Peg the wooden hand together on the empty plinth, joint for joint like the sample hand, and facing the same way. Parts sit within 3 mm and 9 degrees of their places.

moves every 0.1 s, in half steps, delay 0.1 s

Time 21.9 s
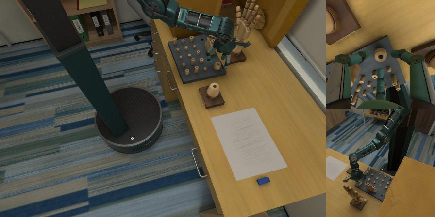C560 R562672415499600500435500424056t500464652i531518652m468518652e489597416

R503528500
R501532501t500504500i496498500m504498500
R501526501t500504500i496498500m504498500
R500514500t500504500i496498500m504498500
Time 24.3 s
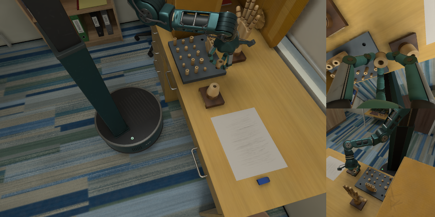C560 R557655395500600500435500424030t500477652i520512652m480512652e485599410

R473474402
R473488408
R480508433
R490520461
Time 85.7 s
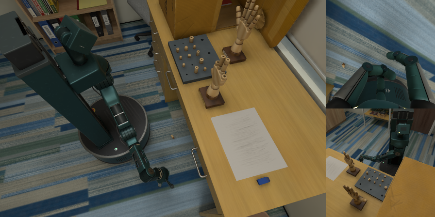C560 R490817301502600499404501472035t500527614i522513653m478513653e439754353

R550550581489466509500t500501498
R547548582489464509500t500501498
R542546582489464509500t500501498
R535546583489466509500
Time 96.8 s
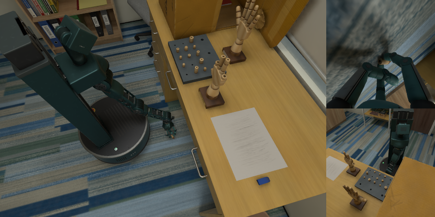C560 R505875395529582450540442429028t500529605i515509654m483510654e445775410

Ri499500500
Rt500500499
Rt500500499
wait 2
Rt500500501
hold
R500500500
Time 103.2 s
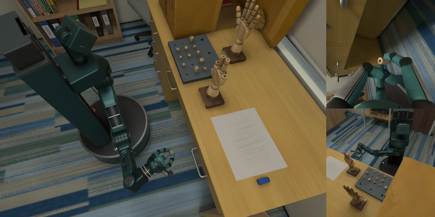C560 R502734318561551560453585475028t500530606i515509654m483510654e436737338

hold
hold
R500498500
R500492500e500492500
R500482500e500482500
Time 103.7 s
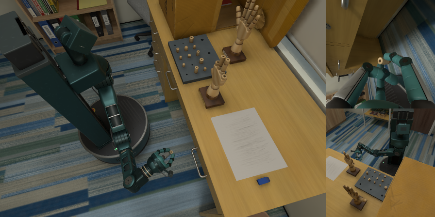C560 R502734318561551560453585475028t500530606i515509654m483510654e436737338

R500476500e500474500
R500470500e500470500
R500464500e500464500
R499458501e500458500
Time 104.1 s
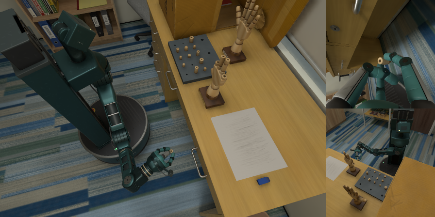C560 R502728318561551560453585475028t500529606i515509654m483510654e436732338

R499452501e500454500
R500446500e501450499
R500444500e501450499
R500446500e501450499
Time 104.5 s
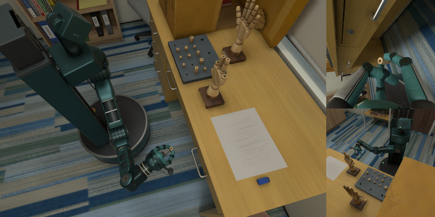C560 R502718318561551560453585475028t500530606i515509654m483510654e436723338

R500450500e500452500
R500454500e500454500
R500456500e500456500
R500456500e500456500
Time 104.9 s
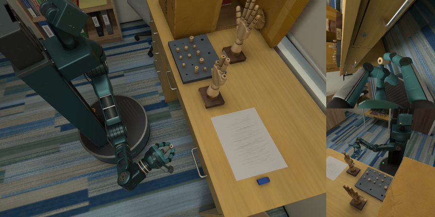C560 R502708318561551560453585475028t500530606i515509654m483510654e436713338

R500454500e500454500
R500454500e500454500
R500456500e500456500
R500458500e500458500
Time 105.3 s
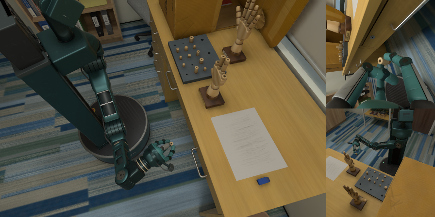C560 R502698318561551560453585475028t500530606i515509654m483510654e436703338

R500460500e500458500
R500456500e500456500
R499454501e500456500
R499456501e500456500
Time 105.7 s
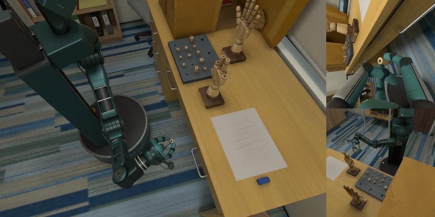C560 R502689318561551560453585475028t500530606i515509654m483510654e436694338

R500454500e500454500
R500456500e500454500
R501454501e500454500
R501452501e500454500
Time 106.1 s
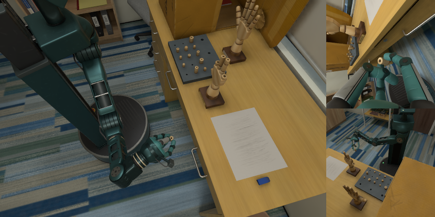C560 R501680318561551560453585475028t500529606i515509654m483510654e436685338

R500454500e501454499
R500456500e500456500
R500456500e500456500
R500458500e500456500
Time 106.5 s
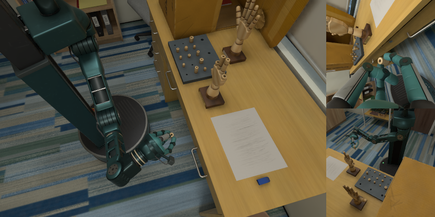C560 R502671318561551560453585475028t500530606i515509654m483510654e436676338

R500456500e500454500
R499452501e500454500
R499452501e500454500
R500452500e500452500
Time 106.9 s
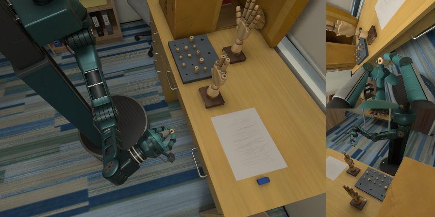C560 R502661318561551560453585475028t500529606i515509654m483510654e436666338

R500452500e501452499
R500454500e500454500
R500454500e500454500
R500454500e500454500
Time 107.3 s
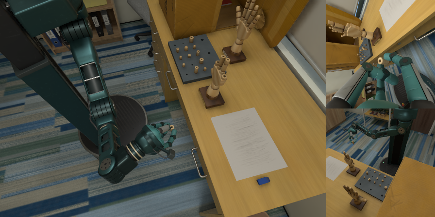C560 R502652318561551560453585475028t500530606i515509654m483510654e436657338

R500454500e500454500
R500454500e500454500
R500454500e500454500
R500458500e500456500
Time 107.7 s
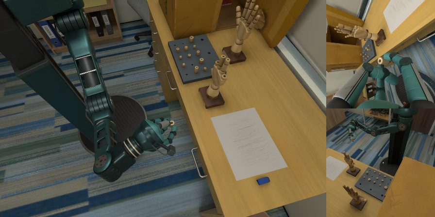C560 R502642318561551560453585475028t500530606i515509654m483510654e436647338

R499464501e499458501
R499474501e499466501
R500480500e500476500
R500486500e500486500
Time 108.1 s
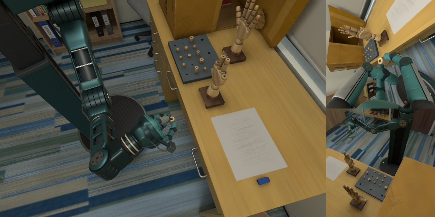C560 R501635318561551560453585475028t500530606i515509654m483510654e436639338

hold
hold
hold
hold
hold
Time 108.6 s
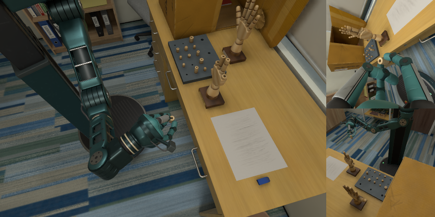C560 R502634318561551560453585475028t500530606i515509654m483510654e436637338

hold
B503500494
B510500480
B520499462
R501500501 B528499446
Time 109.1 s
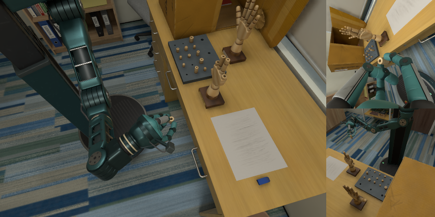C560 R501634316562551559453585476028t500530606i515509654m483510654e436637338

R503500500 B533498435
B536498429
B537497427
R499500499 B536498432
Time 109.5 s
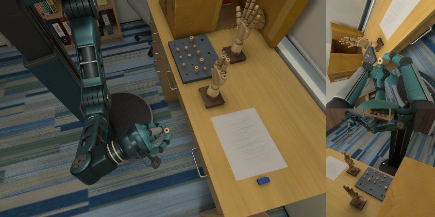C560 R496634305572551547449585485028t500530606i515509654m483510654e436637338

B531498440
B525499453
B517499467
R499498501 B508500485
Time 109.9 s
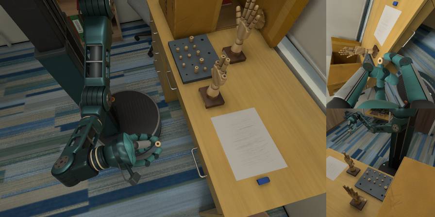C560 R490634296579551534447585494028t500530606i515509654m483510654e435637338

hold
hold
R500500500
hold
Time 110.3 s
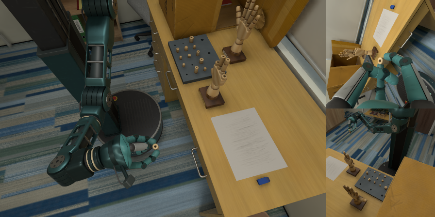C560 R488634294580551532447585495028t500529606i515509654m483510654e436637339

hold
hold
hold
hold
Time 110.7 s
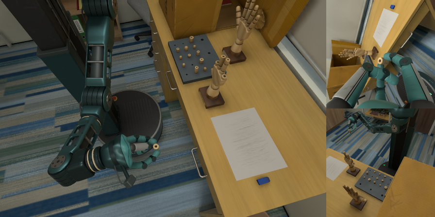C560 R489634294580551532447585495028t500530606i515509654m483510654e436637339

hold
R500486500
R503474503
R519468509500496500500
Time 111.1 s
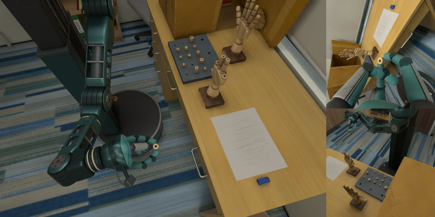C560 R489633294580551532447585496028t500529606i515509654m483510654e436637339

R539472520501490499500
R567478534503482497500
R585488546503474497500
R594492554501472496500
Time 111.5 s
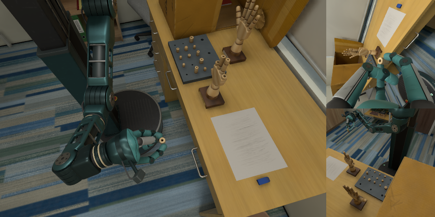C560 R496628298578550538448585493028t500530606i515509654m483510654e441635338

R596494558501472496500
R592494563504472496500
R589492568504472496500
R585492570503472497500
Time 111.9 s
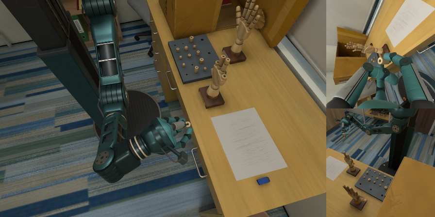C560 R515626311570548554453587484028t500530606i515509654m483510654e454634339

R582492576503472497500
R580494579504472496500
R576496583506472497500
R572494585504472498500
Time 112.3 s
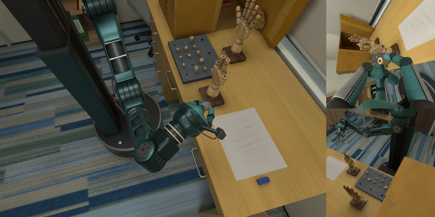C560 R532625326558545568459588477028t500530606i515509654m483510654e468633342

R567492589504472498500
R563492591503472497500
R558494588504472496500
R546496577504476498500
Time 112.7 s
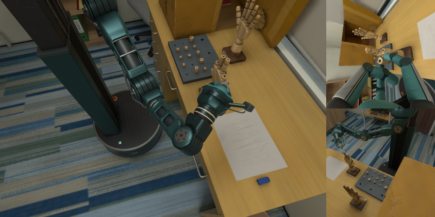C560 R546623345544542579465590472028t500530606i515509654m483510654e480632348

R534500561504480498500
R522504542
R512508528501496499500
R503508514
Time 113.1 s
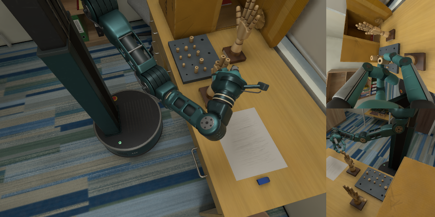C560 R553623358533539586471591470028t500529606i515509654m483510654e488631353

hold
R500500500
hold
R500502500
R499510504
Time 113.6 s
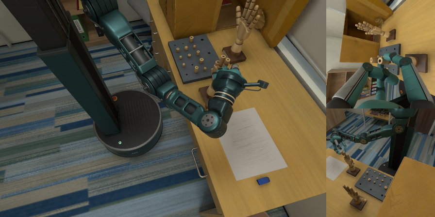C560 R554624360533539586471591470028t500530606i515509654m483510654e489632355

R497518506
R497522506
R499520504
R499518504
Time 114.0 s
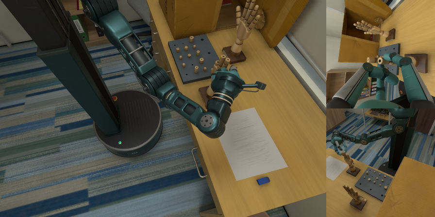C560 R554627361533539586471591470028t500530606i515509654m483510654e488635355

R499516504
R499514504
R500512503
hold
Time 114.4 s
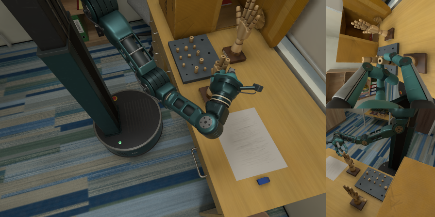C560 R553631362533539586471591470028t500530606i515509654m483510654e488637356

R499502501
hold
hold
Ri502501500m498501500
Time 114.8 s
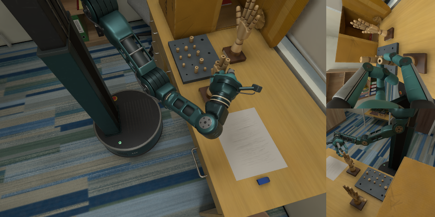C560 R553632362533539586471591470028t500530606i515509654m484509654e487637357

hold
hold
Ri502501500m498501500
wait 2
Ri502501500m498501500
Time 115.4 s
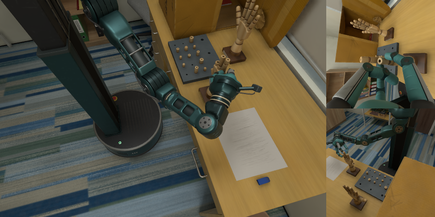C560 R553632362533539586471591470032t500530606i518511654m481511654e487637357

hold
hold
Ri502501500m498501500
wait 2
R497496492i502501500m499501500
R494492480m499501500
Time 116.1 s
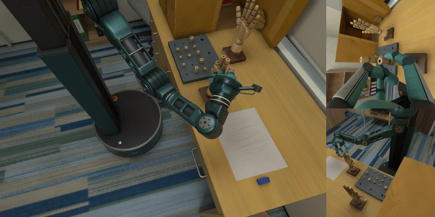C560 R553632362533539586471591470036t500530606i521512654m478513654e487637357

R487486469
R486484465i502501499
R487484469
R490488475m500500499
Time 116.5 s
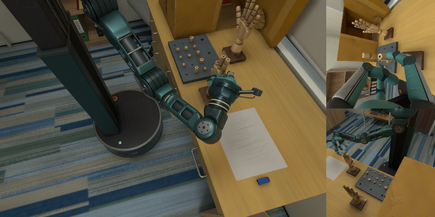C560 R551629357533539586471591470038t500530606i522513654m477513654e487632353

Rt500500499i500500499
R498498496
Ri499499499m501500499
Rt500500501
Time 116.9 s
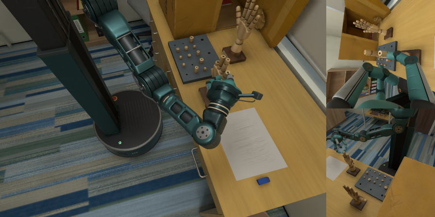C560 R550628353533539586471591470038t500530605i523513653m477513653e486629351

hold
R500496500
R500488500e500488500
R500476500t500500499e500476500
R499466501e500466500
R499460501e500460500
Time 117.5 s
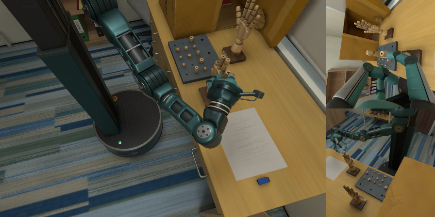C560 R550625353533539586471591470037t500530606i522513652m478513652e487626351

R500452500e500456500
R500448500t500500501e501456499
R500452500e500458500
R500458500e500458500
